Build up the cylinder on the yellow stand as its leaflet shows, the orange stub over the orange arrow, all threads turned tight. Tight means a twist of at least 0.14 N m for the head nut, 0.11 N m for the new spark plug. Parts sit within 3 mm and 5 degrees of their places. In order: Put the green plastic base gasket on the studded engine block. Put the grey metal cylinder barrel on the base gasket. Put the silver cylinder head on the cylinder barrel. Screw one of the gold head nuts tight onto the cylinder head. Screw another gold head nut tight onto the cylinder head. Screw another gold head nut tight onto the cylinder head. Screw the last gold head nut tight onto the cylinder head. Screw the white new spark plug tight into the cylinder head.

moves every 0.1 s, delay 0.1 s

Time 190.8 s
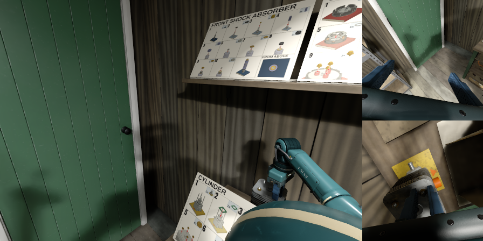C516 R597616379500600500416500445020e596579306 L383548245483553583591542492110e396576151 E450517

R506482497
R517486492
R526497487
R532511484
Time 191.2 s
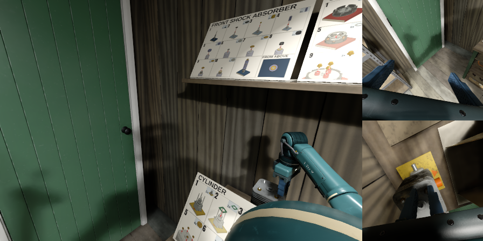C516 R602609376500600501416500445020e597578305 L383548245483553583591542492110e396576151 E450517

R533520484
R529521486
R523517489
R517513492
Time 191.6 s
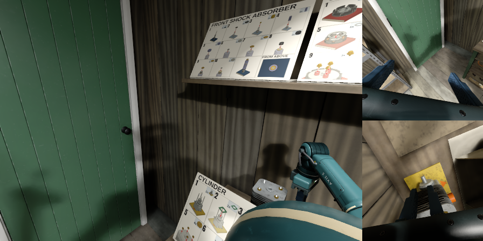C516 R615617369500600500416500445020e599580298 L383548245483553583591542492110e396576151 E450517

R510508494
R504503498
hold
hold
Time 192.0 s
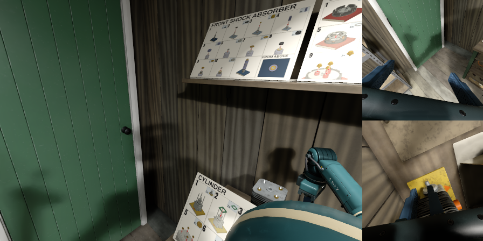C516 R619620367500600500416500445020e600580296 L383548245483553583591542492110e396576151 E450517

hold
hold
hold
R499501500
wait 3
B500500496
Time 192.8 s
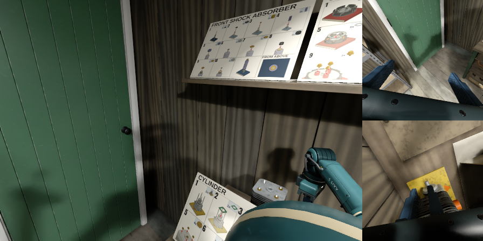C516 R618620367500600500416500445020e600580296 L383548245483553583591542492110e396576151 E450517

B500500486
B500500472
B500500458
B500500446
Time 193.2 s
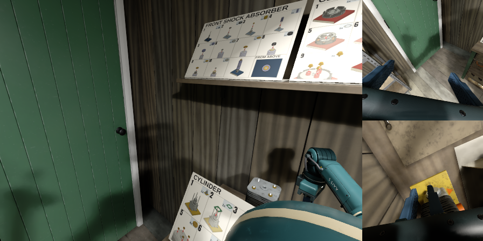C516 R618620367500600500416500445020e601580295 L383548245483553583591542492110e395576153 E450517

B500500438
B500500432
B500500429
B500500429
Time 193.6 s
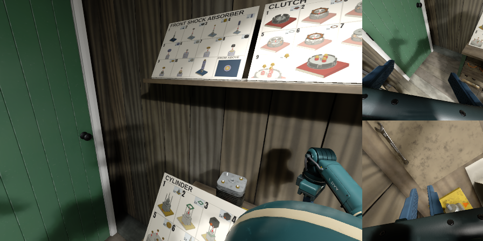C516 R618620367500600500416500445020e600580296 L383548245483553583591542492110e396576151 E450517

B500500434
B500500442
B500500450
B500500462
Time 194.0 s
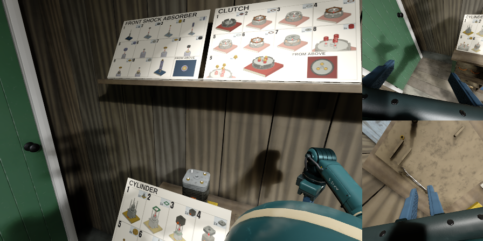C516 R618620367500600500416500445020e601581294 L383548245483553583591542492110e394576154 E450517

B500500476
B500500490
hold
hold
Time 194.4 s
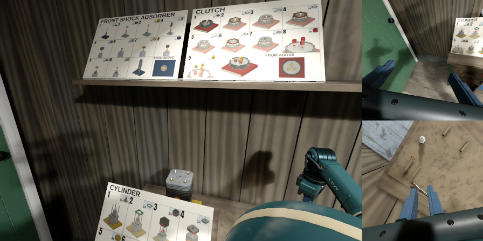C516 R618620367500600500416500445020e600581296 L383548245483553583591542492110e396576151 E450517

R503501498500493500500 B500500499
R506503497500484500500
R508510495500474500500
R509518495500465500500
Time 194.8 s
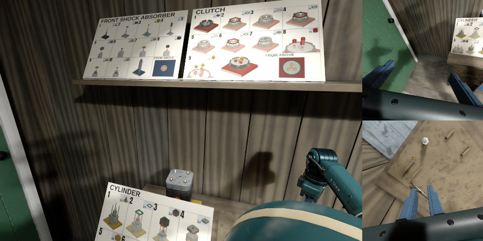C516 R620621367500600500423500436020e600580295 L383548245483553583591542492110e396576151 E450517

R510522494500460500500
R510522494500458500500
R509521495500457500500
R508520496500456500500e497507498
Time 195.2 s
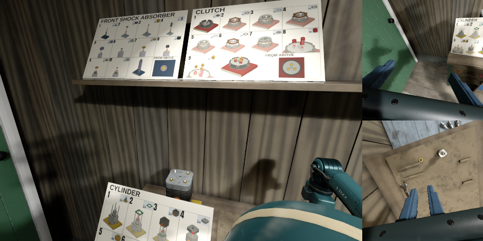C516 R624630364500600500471500404020e602578292 L383548245483553583591542492110e396576151 E450517

R508520496500456500500e496509499
R507521496500457500500e499503498
R507521495500457500500e501499498
R507520495500456500500e501499499
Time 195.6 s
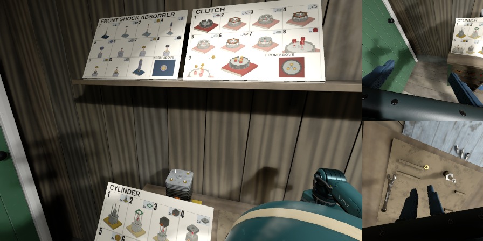C516 R627639362500600500536500407020e601580292 L383548245483553583591542492110e396576151 E450517

R507520496500456500500
R507521496501456500500
R507522496501457500500
R506523496500458500500
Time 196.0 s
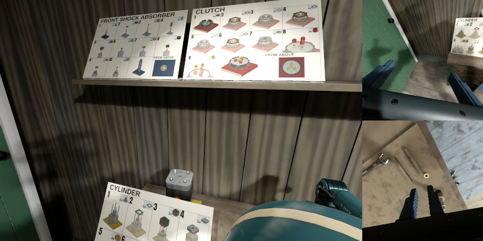C516 R630648360500600500586500449020e602579292 L383548245483553583591542492110e396576151 E450517

R505523498500461500500
R505521498500466500500
R503518498500476500500
R501513499501486500500
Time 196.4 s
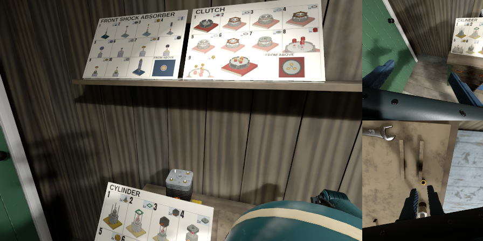C516 R633658359500600500600500505020e600580295 L383547245483553583591542492110e396576151 E450517

R501507500501494500500
hold
hold
hold
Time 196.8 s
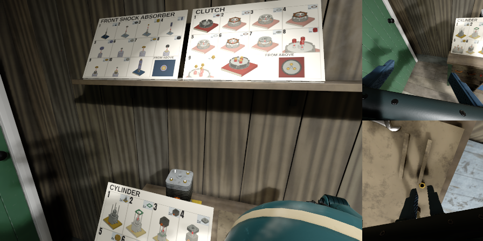C516 R633662358500600501598500518020e599581296 L383547245483553583591542492110e396576151 E450517

R500505501
R500510502
R499512502
R500511501
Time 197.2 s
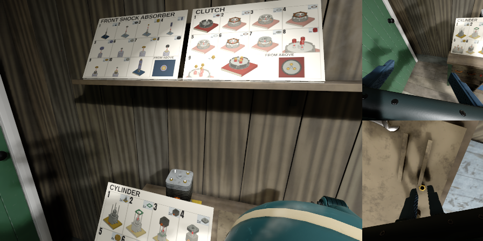C516 R633664359500600500598500518020e598582297 L383547245483553583591542492110e396576151 E450517

R500508500
R500504500
R500502500
hold
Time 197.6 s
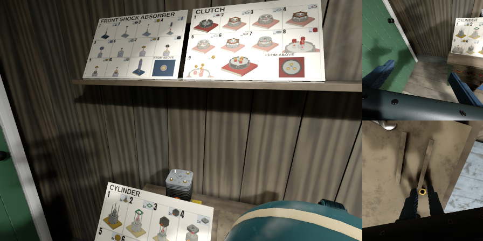C516 R633667359500600500598500518020e597584299 L383548245483553583591542492110e396576151 E450517

hold
R500500500500500500480
hold
hold
hold
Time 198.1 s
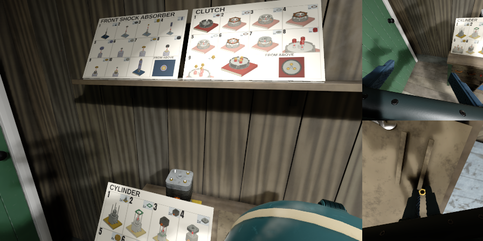C516 R633668359500600500598500518013e597584299 L383548245483553583591542492110e396576151 E450517

hold
hold
R500490500e502499496
R499480500
R497471502
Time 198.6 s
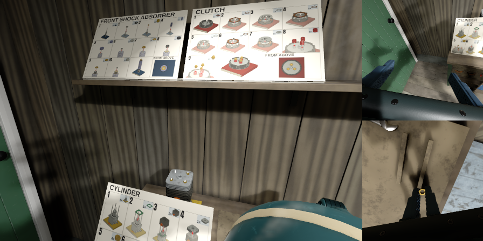C516 R633665359500600500598499518012e597584298 L383548245483553583591542492110e396576151 E450517

R495464504
R492459506e509490491
R491459506e503499493
R492462506e500502497
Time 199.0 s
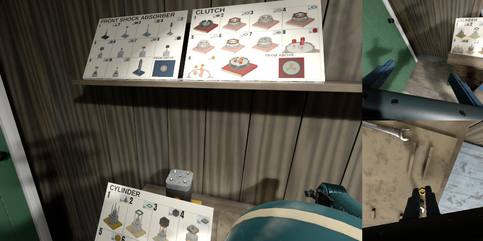C516 R630649361501600501598499518012e601579293 L383548245483553583591542492110e396576151 E450517

R493468506e499502501
R494477505e498503503
R496487503e498502503
R498494502e499501502
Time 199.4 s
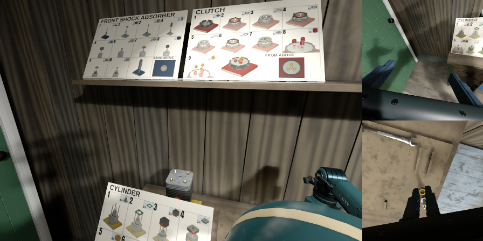C516 R628636363500600501598500518012e601580293 L383548245483553583591542492110e396576151 E450517

R499498501
hold
hold
B500500501
B500500508
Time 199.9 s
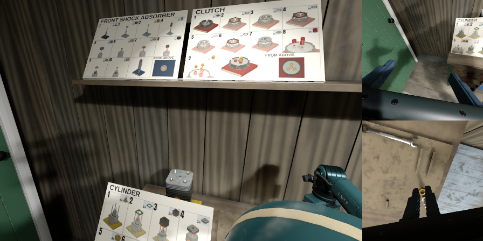C516 R627635364500600501598500518012e601580293 L383548245483553583591542492110e396576151 E450517

B500500521
B500500536
B500500549
B500500559
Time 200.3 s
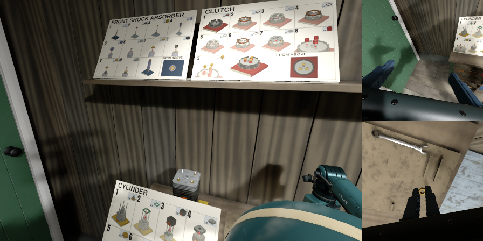C516 R627635364500600501598500518012e601580293 L383548245483553583591542492110e396576151 E450517

B500500566
B500500570
B500500571
B500500569
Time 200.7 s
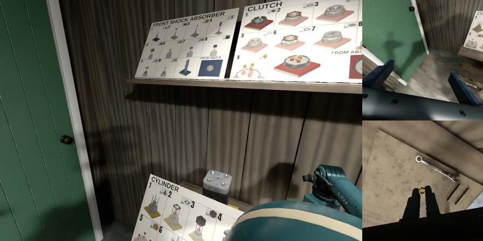C516 R627635364500600500598500518012e601580293 L383548245483553583591542492110e396576151 E450517

B500500562
B500500553
B500500542
B500500529
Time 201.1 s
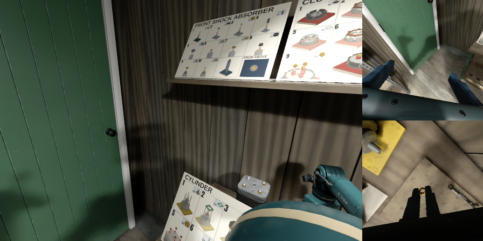C516 R627635364500600500598499518012e601580293 L383548245483553583591542492110e396576151 E450517

B500500513
hold
hold
R498489502500493500500 B500500501
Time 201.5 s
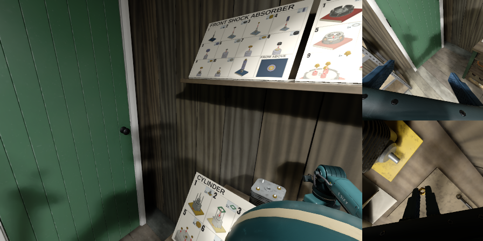C516 R627635364500600500598500518012e601580293 L383548245483553583591542492110e396576151 E450517

R496478504500485500500
R491471511500475500500
R486469517499466500500e500488515
R482470522499460500500e496491521
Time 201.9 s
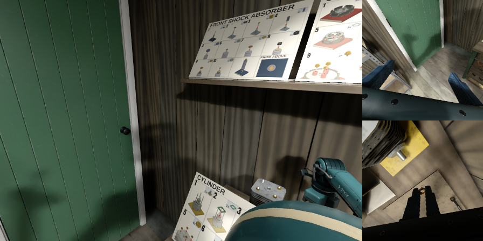C516 R625627366500600501592500539012e603576294 L383548245483553583591542492110e396576151 E450517

R480472524500458500500e496488522
R480476524500457500500
R479480525500457500500e493487524
R478482527500457500500e489491526
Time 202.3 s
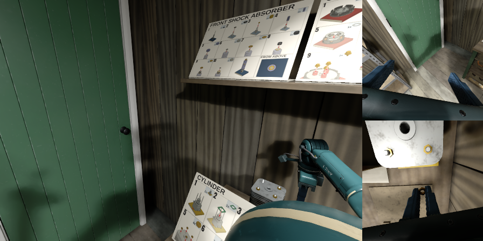C516 R617615376500600500551500586012e601570304 L383548245483553583591542492110e396576151 E450517

R477484528500458500500
R476488529500458500500
R474491531500458500500
R475497530500462500500
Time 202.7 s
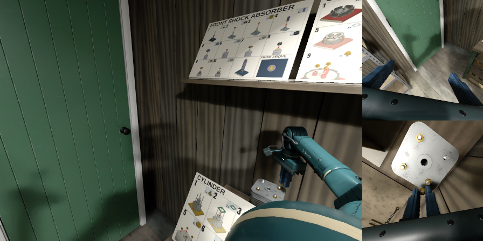C516 R608608387500600500497500600012e597564316 L383548245483553583591542492110e396576151 E450517

R477502528500468500500e481489525
R482506521500478501500e484492519
R488507514501488501500
R495507507
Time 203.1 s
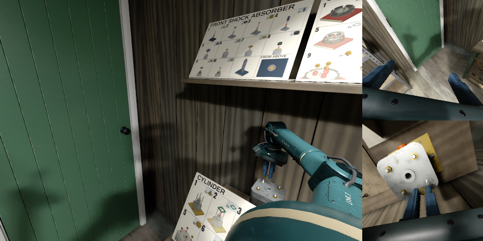C516 R598608401500600500444501583012e589558327 L383548245483553583591542492110e396576151 E450517

R498505502
R500504500500500500500
hold
R500501500
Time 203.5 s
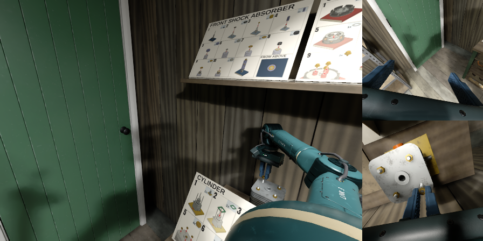C516 R596610403500600500441500580012e588557328 L383548245483553583591542492110e396576151 E450517

hold
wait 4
R501500500
hold
hold
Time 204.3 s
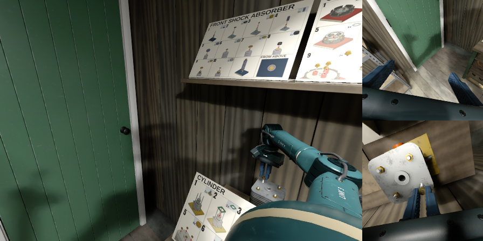C516 R596611403500600500441500580012e588557328 L383548245483553583591542492110e396576151 E450517

hold
R499501499
R499502499
R500503499
R499503500
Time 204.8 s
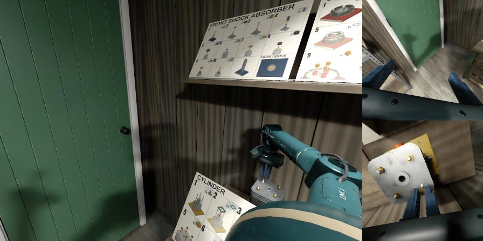C516 R596611403500600500441500580012e589557328 L383548245483553583591542492110e396576151 E450517

R499503500
R500502500
R500502500
R500502500
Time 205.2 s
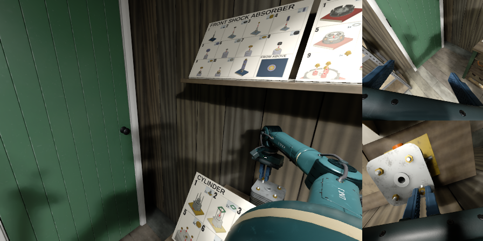C516 R596612402500600500440500580012e589557328 L383548245483553583591542492110e396576151 E450517

R500503500
R500503500
R500503500
R500504500
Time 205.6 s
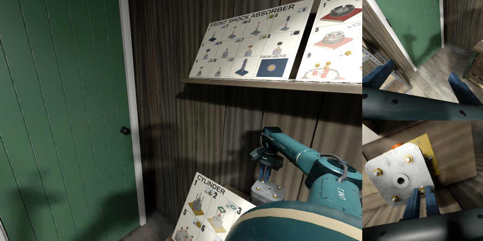C516 R596614402500600500441500580012e589557328 L383548245483553583591542492110e396576151 E450517

R500504500
hold
hold
R501502500500522500500
R500502500500544500500
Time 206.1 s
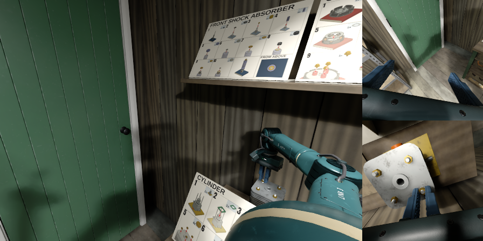C516 R596614403500600500440500580012e589557328 L383548245483553583591542492110e396576151 E450517

R500502499500552500500
R500502499500553500500
R500502499500554500500
R500502499500553500500
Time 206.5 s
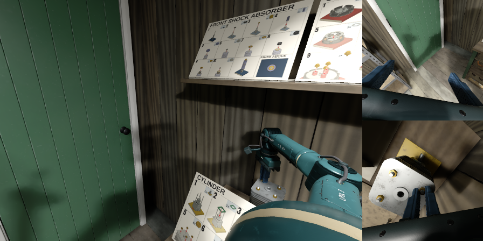C516 R596614402500600500508500600012e589558327 L383548245483553583591542492110e396576151 E450517

R500502499500553500500
R500502499500553500500
R499502499500553500500
R499502500500553500500
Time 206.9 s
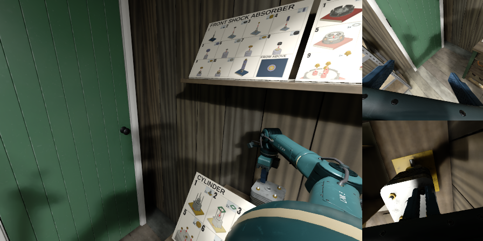C516 R596615402500600501577499564012e589559327 L383548245483553583591542492110e396576151 E450517

R499502500500553500500
R499502500500553500500
R499502500500552500500
R499502500500552500500
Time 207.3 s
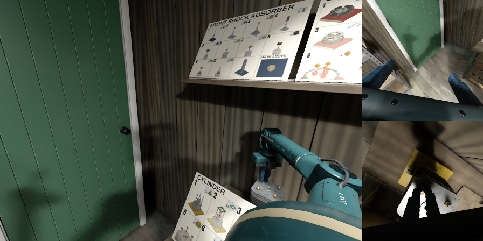C516 R596615402501600501599500489012e589560327 L383548245483553583591542492110e396576151 E450517

R499502500500553500500
R499502500500553500500e500499501
R499502501500553500500
R499502501500552500500
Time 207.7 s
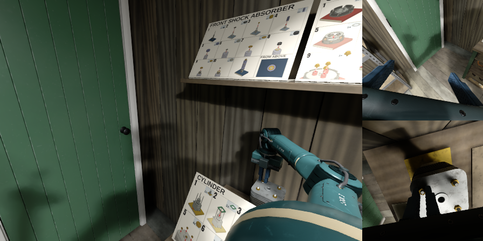C516 R595615402501600500562500421012e588561327 L383548245483553583591542492110e396576151 E450517

R499502501500553501500
R500502501500553501500
R500502501500553500500
R500502501501552500500
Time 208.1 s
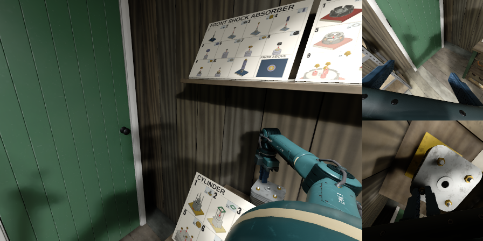C516 R595615402500600500487500401012e588561328 L383548245483553583591542492110e396576151 E450517

R500501501501553500500
R500501501500553500500
R500501501500552500500
R501501501500549500500
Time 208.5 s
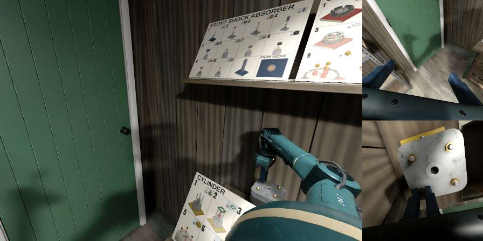C516 R595615403500600500420500440012e587562328 L383548245483553583591542492110e396576151 E450517

R500501501500531500500
hold
hold
hold
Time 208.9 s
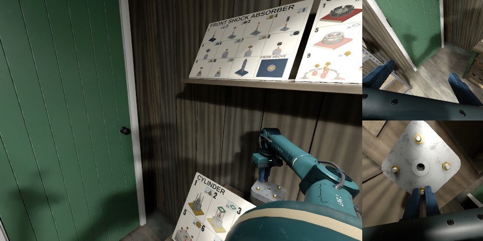C516 R595615403501600500401500483012e587562328 L383548245483553583591542492110e396576151 E450517

R500501500500500500510
R500501500500500500508
hold
hold
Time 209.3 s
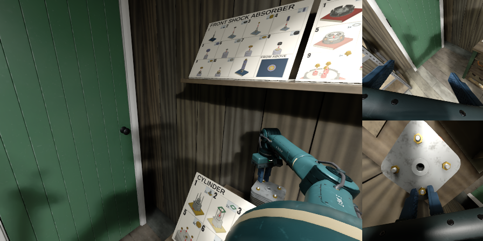C516 R595615403501600500401501483020e587562328 L383548245483553583591542492110e396576151 E450517

R500500500500487500500
R500500500500466500500
R500500500500452500500
R500500500500447501500
